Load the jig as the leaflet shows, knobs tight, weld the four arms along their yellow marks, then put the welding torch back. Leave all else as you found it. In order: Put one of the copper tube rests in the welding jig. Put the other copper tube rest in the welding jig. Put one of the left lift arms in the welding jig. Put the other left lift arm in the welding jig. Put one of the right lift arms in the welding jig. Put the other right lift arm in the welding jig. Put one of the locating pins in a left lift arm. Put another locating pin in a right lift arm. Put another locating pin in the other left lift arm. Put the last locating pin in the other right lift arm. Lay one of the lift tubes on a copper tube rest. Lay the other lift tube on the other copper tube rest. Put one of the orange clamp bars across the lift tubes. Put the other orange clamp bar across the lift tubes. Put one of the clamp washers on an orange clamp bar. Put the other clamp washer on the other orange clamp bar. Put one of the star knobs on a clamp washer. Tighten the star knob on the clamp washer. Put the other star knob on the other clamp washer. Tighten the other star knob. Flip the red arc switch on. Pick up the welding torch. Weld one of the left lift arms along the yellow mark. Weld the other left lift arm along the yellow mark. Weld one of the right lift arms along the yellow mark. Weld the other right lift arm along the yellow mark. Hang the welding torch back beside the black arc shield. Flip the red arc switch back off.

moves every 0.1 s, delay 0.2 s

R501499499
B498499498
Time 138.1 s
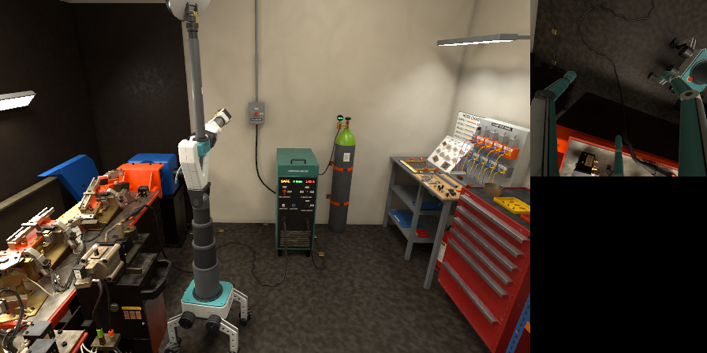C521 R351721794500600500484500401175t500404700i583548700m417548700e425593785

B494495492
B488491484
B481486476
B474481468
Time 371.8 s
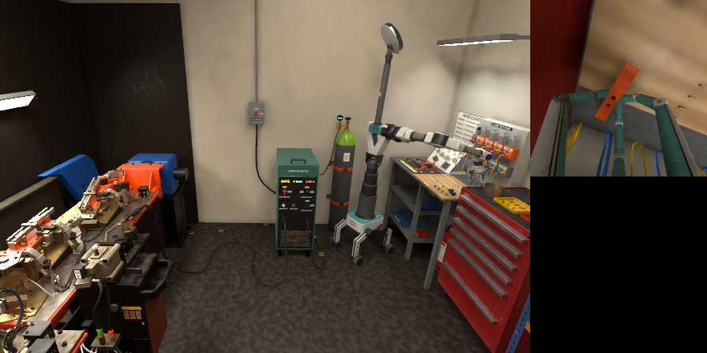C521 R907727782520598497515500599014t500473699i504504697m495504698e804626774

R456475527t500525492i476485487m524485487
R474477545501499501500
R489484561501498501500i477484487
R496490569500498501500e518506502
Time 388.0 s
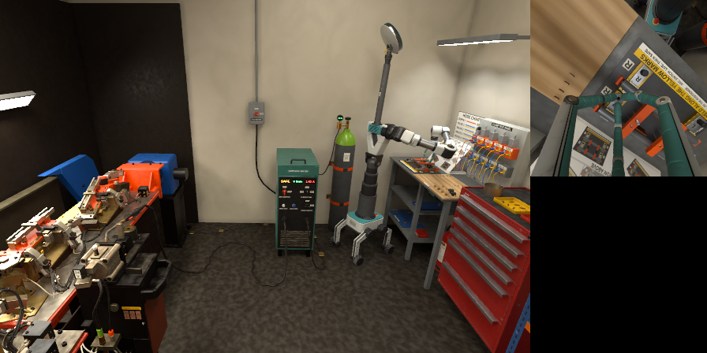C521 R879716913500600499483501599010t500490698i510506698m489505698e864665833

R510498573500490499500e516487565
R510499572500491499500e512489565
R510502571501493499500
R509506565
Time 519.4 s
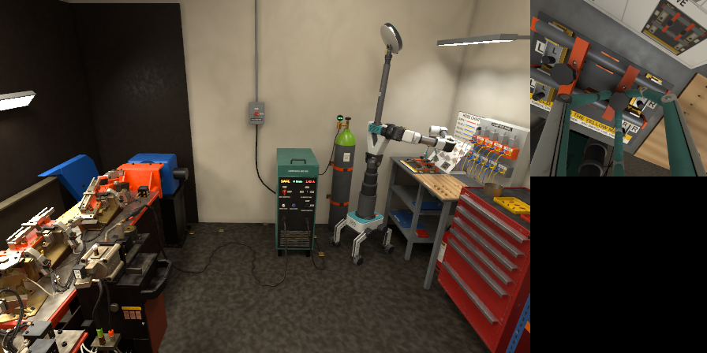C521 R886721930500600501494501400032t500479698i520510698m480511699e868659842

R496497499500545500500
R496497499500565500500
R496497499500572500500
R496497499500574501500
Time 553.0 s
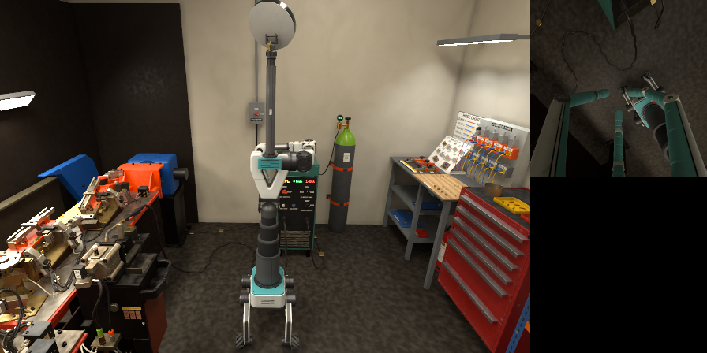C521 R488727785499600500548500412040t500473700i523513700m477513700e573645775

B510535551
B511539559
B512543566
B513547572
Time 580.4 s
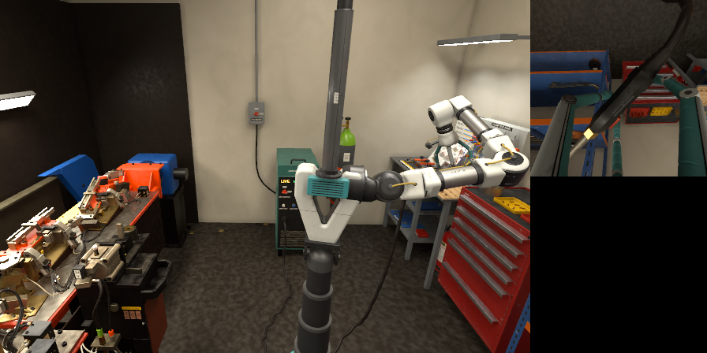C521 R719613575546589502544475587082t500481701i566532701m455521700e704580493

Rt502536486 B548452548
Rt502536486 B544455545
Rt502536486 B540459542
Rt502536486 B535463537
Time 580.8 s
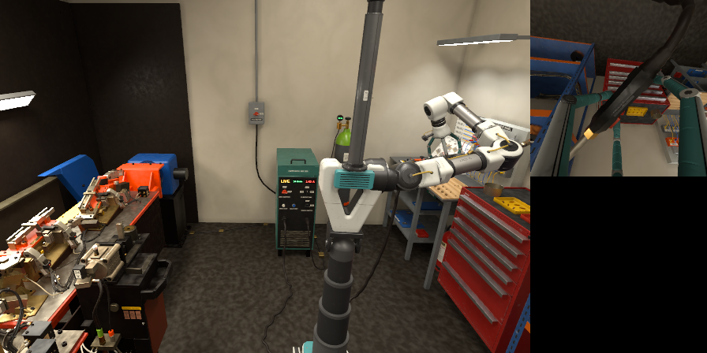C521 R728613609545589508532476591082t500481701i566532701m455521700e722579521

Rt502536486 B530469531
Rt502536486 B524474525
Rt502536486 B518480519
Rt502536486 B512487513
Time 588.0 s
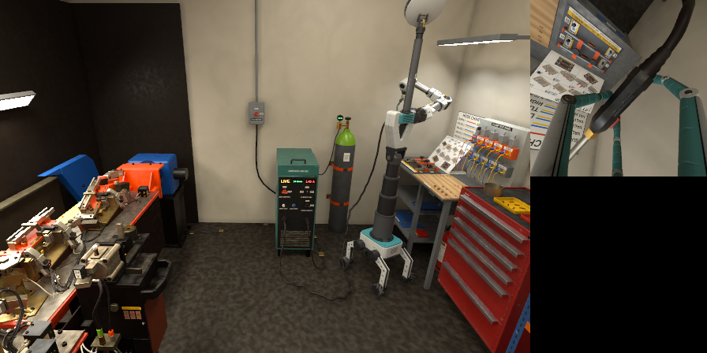C521 R835613972535589529483476596082t500480701i566532701m455521700e873580898

Rt502536486 B529478500
Rt502536485 B524482500
Rt502536485 B519486499
Rt502536485 B514490500
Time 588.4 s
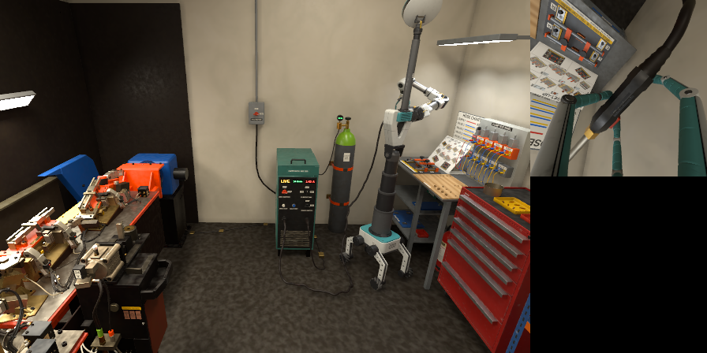C521 R838613987535589529484476596082t500480701i566532701m455521700e876580913

Rt502536486 B509493500
Rt502536486
Rt502536485
Rt502536485
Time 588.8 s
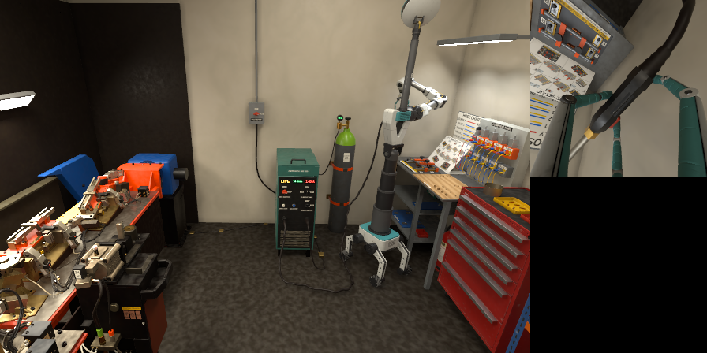C521 R839613993535589529484476596082t500480701i566532701m455521700e877579918

Rt502536485
Rt502536486
Rt502536486
Rt502536485
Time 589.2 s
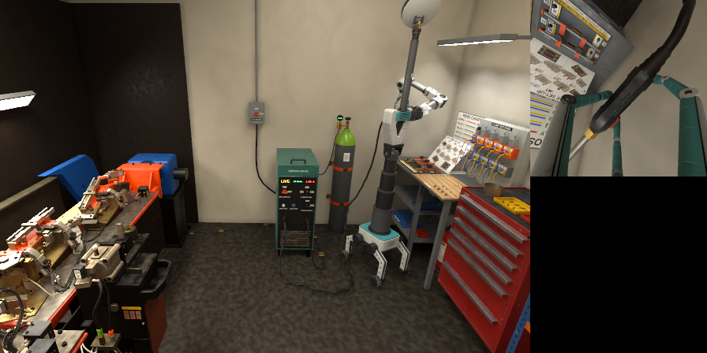C521 R838613992535589529484475596082t500480701i566532701m455521700e877579918

Rt502536485
Rt502536485
Rt502536485
Rt502536486
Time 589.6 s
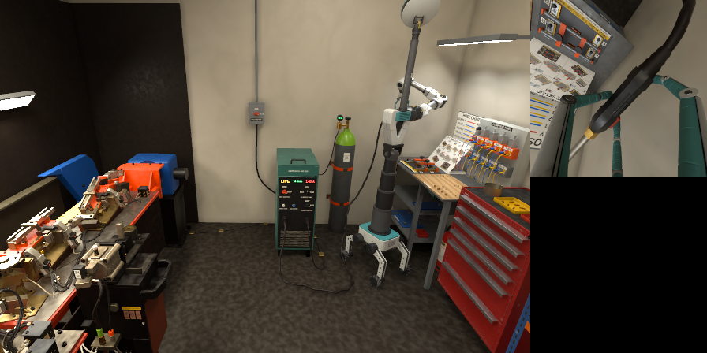C521 R839613992535589529484475596082t500480701i566532701m455521700e877580918

Rt502536486
Rt502536485
Rt502536485
R498495496501501500500t502536485
R496497496500501502500t502536485
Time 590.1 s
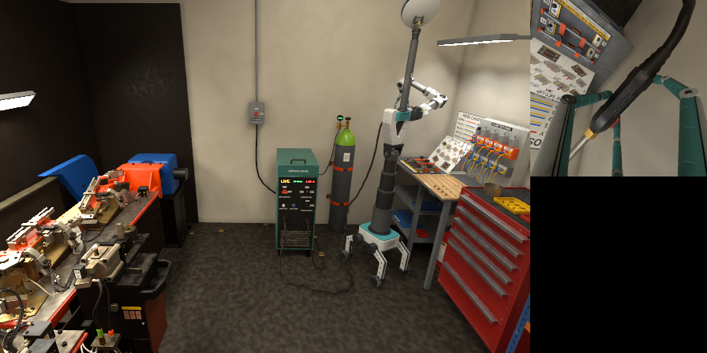C521 R839613992535589529484475596082t500480701i566532701m455521700e877580918

R494500495500502505500t502536486
R492504495499503508500t502536486
R491508494498505512500t502536485
R489511493498506515500t502536485e507524497
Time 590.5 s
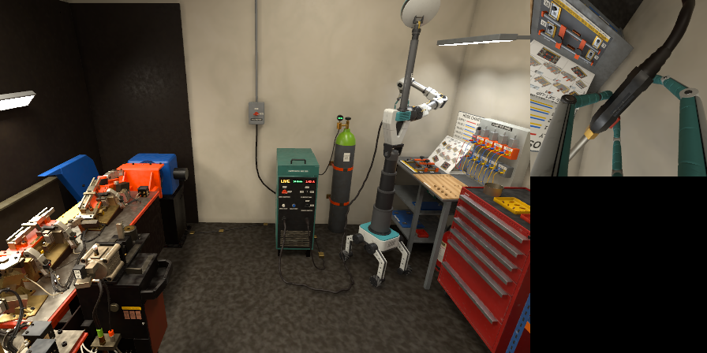C521 R838614992533590528485476596082t500480701i566532701m455521700e877580918

R488514492497506518500t502536485
R486516491497507520500t502536485
R486517491496507520500t502536485
R486517491496507520500t502536485
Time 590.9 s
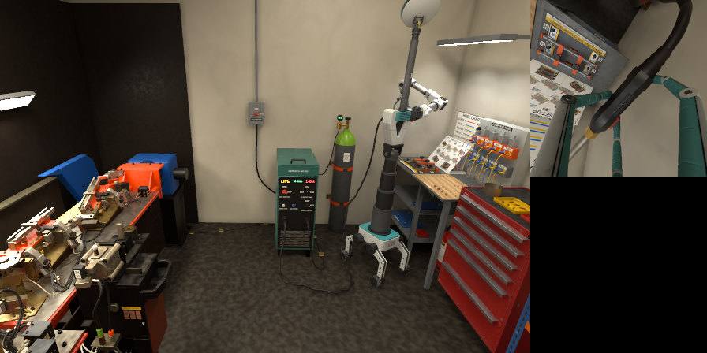C521 R834620990518596523495477597082t500480701i566532701m455521701e879588917

R487517491496506520500t502536485
R487516492497506519500t502536485
R487516492497506519500t502536485
R487516491497507519500t502536485i475477500
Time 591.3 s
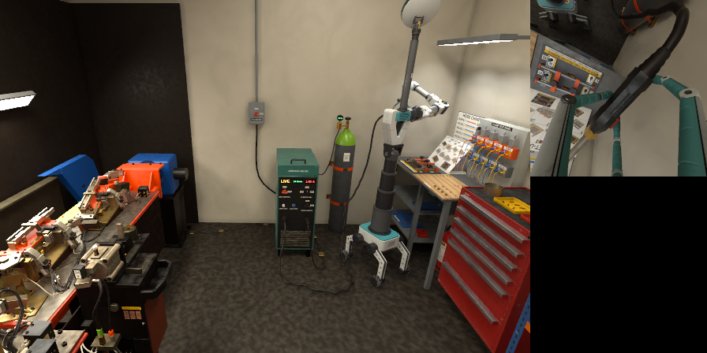C521 R828628988497598518506482598082t500481701i565531701m454521701e882596913

R487518491496507520500t502536486m508478496
R487519491496507521500t502536486m509477496
R487520491496507521500t502535486
R487519491496507520500t502535486i478478500m511477496
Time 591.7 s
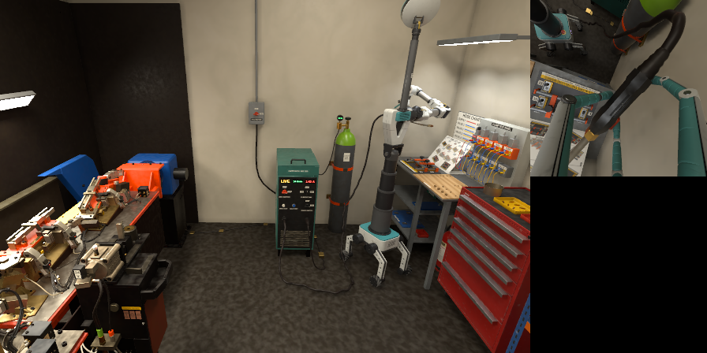C521 R823635986477596515516489598081t500481701i563531701m452522701e885605908

R487517491497506519500t502535486i479478500
R489515492497506517500t502535486i480478500m513477496
R491512493498505514500t502535486
R493508494498504510500t502535486i482479499m514477496
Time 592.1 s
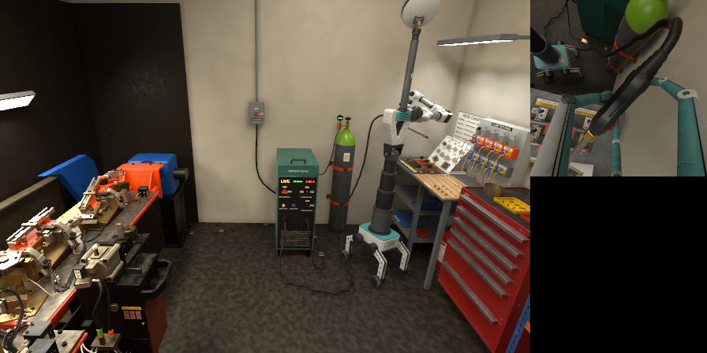C521 R818642984457589512524498597081t500481701i560531702m450522700e887614901

R495503495499503507500t502535486m515477496
Rt502535486
R499496497t502535486i484479499m516477496
Rt501535486i484479500
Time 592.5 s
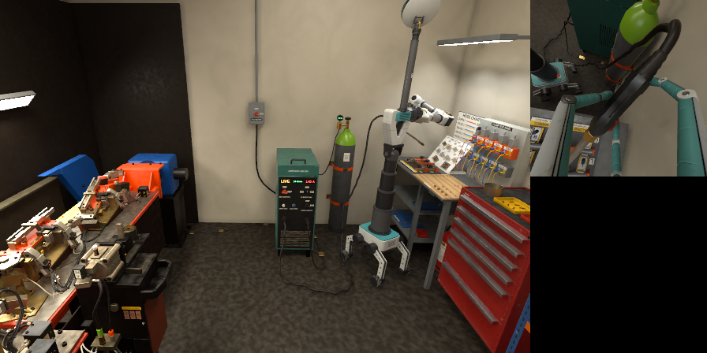C521 R815646983447584512528503596081t500482701i559530702m450522700e888618898

Rt501535486m517476496
Rt501535487i485480500
Rt501534487
Rt501534487m518476496
R499494497
R499493496
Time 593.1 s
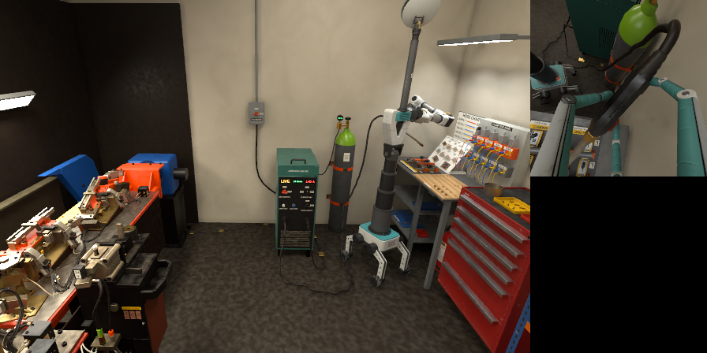C521 R815646983446584512528504596080t500482701i559530702m450522700e888618898

hold
hold
Rt501534487i486480500m519475496
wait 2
R500499497
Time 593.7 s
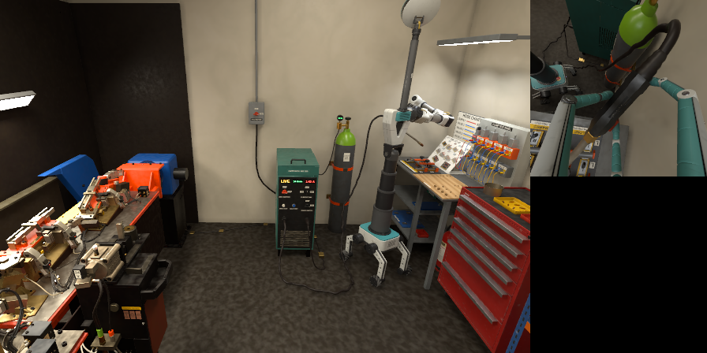C521 R815646982446584512528504596081t500482701i560530702m450522700e888618898

R500505497
R500516495i487480500m520475496
R501525494
R501535493500500500500
R501541493e501515486
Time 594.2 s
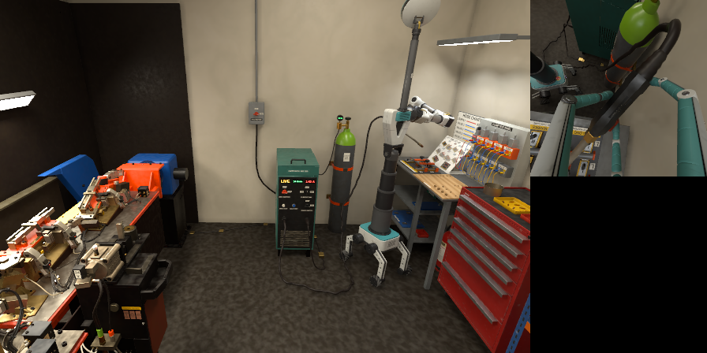C521 R815651982446584512528504596081t500482701i560530702m450522700e889620896

R502544494e500516487
R503543495i488480500m521475495e500516487
R506537497e500512490
R509530498
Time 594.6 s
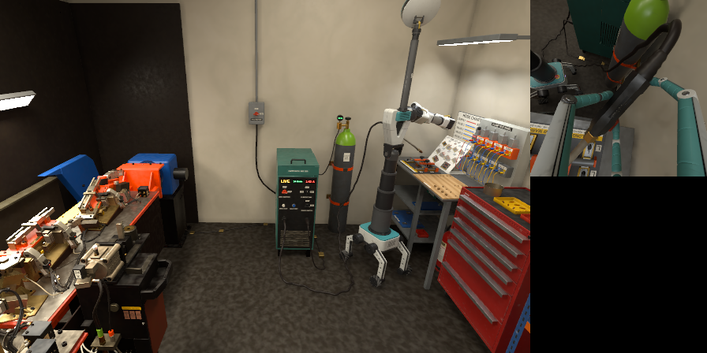C521 R815666981446583512527504596081t500482701i560530702m450522700e889624892

R510521500
R508513500
R506507499
R504502498t500533487i489481500m522474495
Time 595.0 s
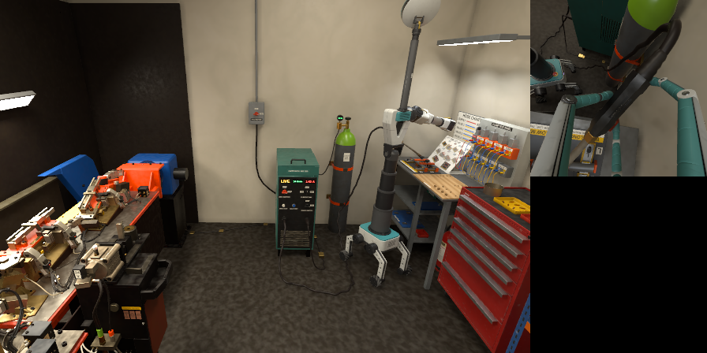C521 R818676981446583512527504596080t500482701i560530702m450523700e889626889

R502499498
hold
hold
hold
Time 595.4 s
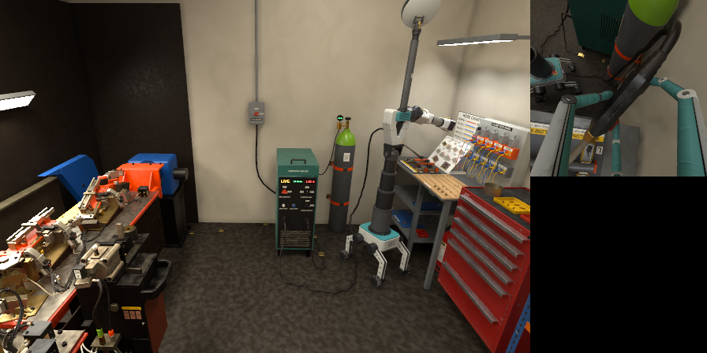C521 R819678981446583512528504596081t500482701i560530702m450522700e889627889

hold
hold
Ri490481500m523474495
hold
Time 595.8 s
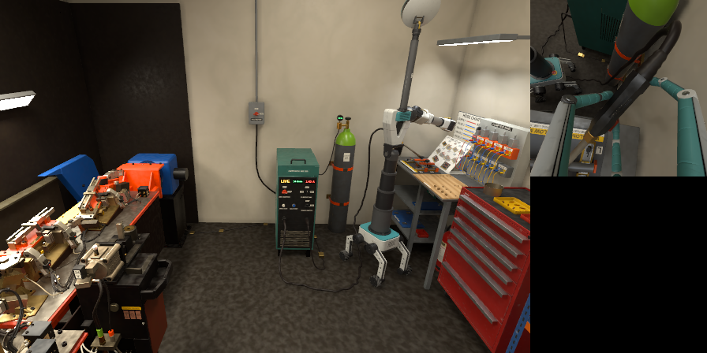C521 R819678981446583512528504596080t500482701i560530702m450522700e889627889

hold
hold
hold
hold
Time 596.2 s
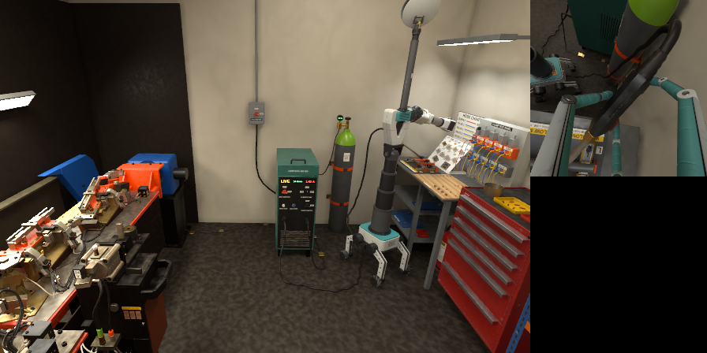C521 R819678981446583512528504596080t500482701i560530702m450522700e889627889

hold
Rt499533488m524474495
hold
hold
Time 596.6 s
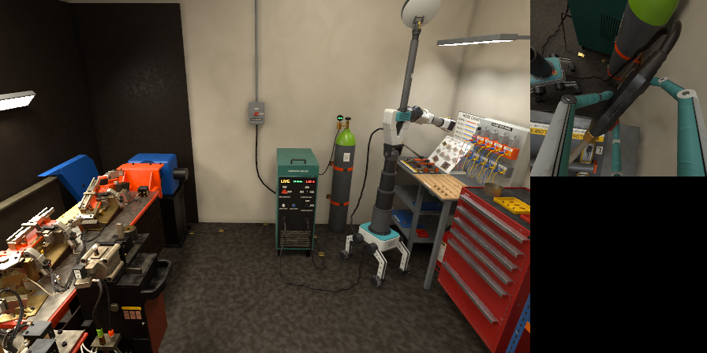C521 R819678982446583512528504596080t500482701i560530702m450522700e889627889

hold
hold
hold
Rt499533488i491482500
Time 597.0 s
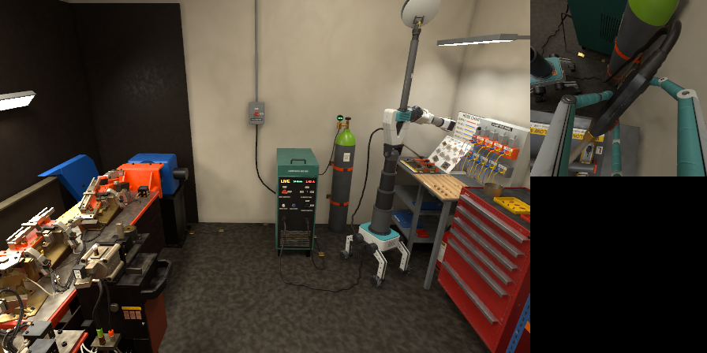C521 R819678982446583512528504596080t500482701i560530702m451522700e889627889

Rt499533488
Rt499533487m524474494
Rt499533487
Rt499533487
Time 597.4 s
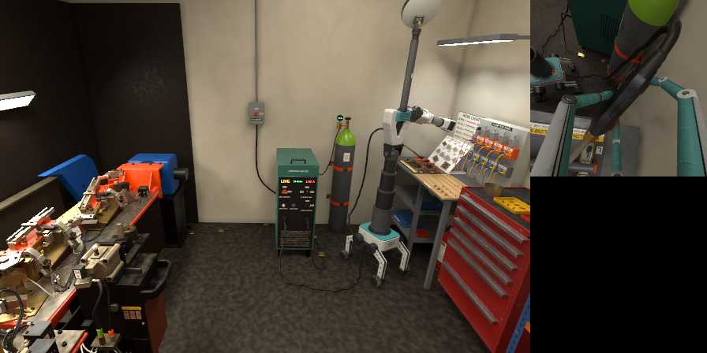C521 R819678982446583512528504596080t500482701i560530702m451523700e889627889

Rt499533487m525474494
Rt499533487
Rt499533487
Rt499533487
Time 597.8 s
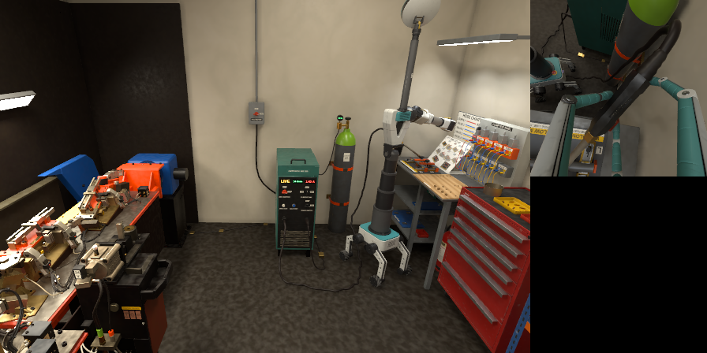C521 R819678982446583512528504596080t500482701i560530702m451523700e889627889

Rt498533488i491483500
Rt498533487
Rt498533487
Rt498533487
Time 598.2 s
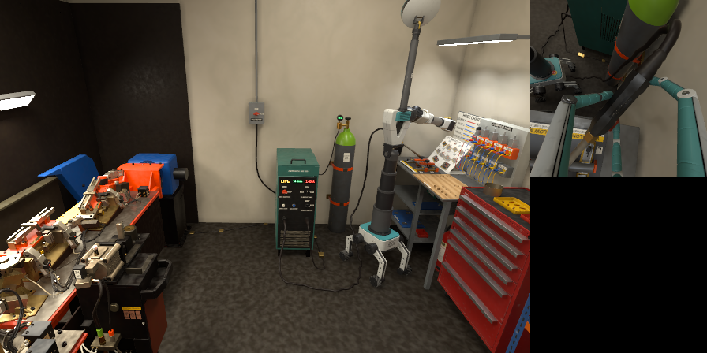C521 R819678982446583512528504596080t500482701i561530702m451523700e889627889

Rt498533487m525473494
Rt498533487
Rt498533487
Rt498533487
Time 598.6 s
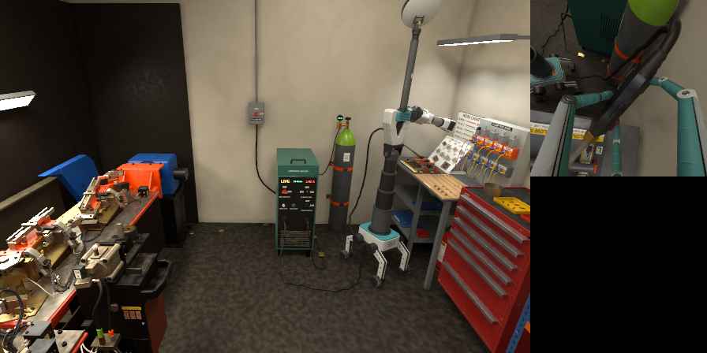C521 R819678982446583512528504596080t500482701i561530702m451523700e889627889

Rt498533487
R500496498t498533487
R500498499t498533487
R501500499t498533487
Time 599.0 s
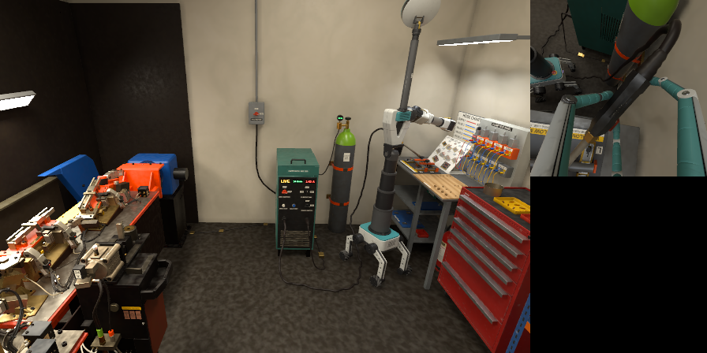C521 R819678982446583512528504596080t500482701i561530702m451523700e889627889

R501500499t498533487
R501500498t498533487
R500499497t498533487
Rt498533487
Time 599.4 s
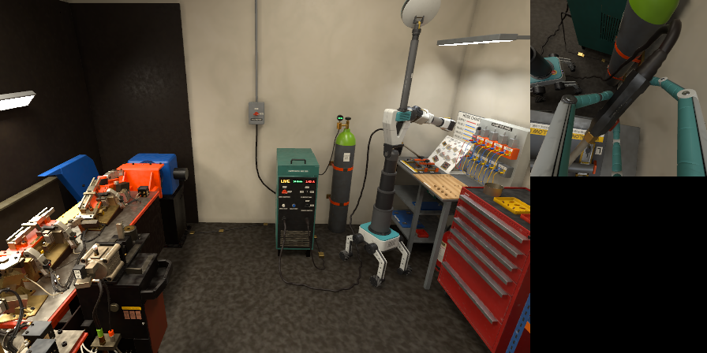C521 R819680982446583512528504596080t500482701i561530702m451523700e889626889

Rt498533487
R500495498t498533487
Rt498534487
Rt498534487
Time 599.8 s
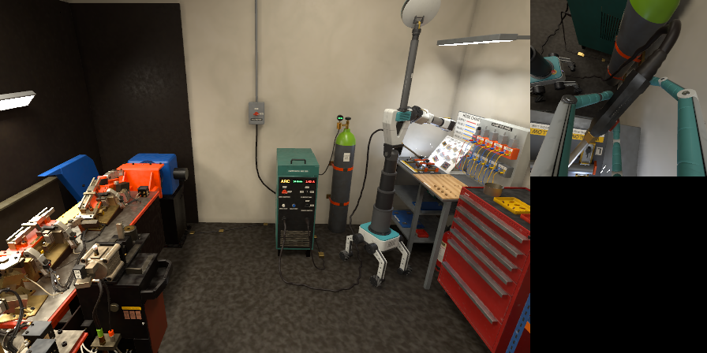C521 R819681982446583512527504596080t500482701i561530702m451523700e889627889

Rt498534487
Rt498533487m526473494
R500493498t498534487
R500492499t498534487
Rt498534487
R500492499t498534487
R500493499t498533487i491483500
R500494499t498533487
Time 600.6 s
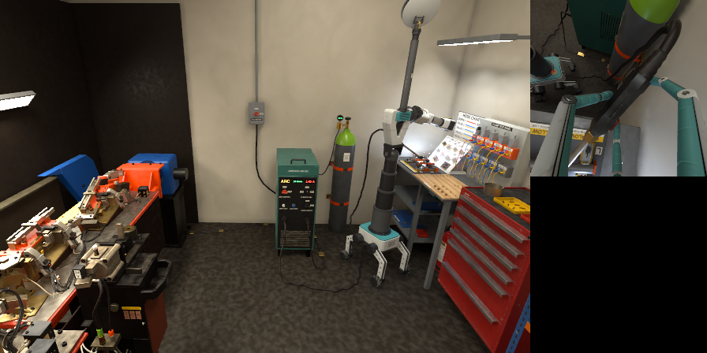C521 R819680982446583512528504596080t500482701i561530702m451523700e889626889

R500494499t498534487
R500494499t498534487
R500494500t498534487
Rt498533487e498502503
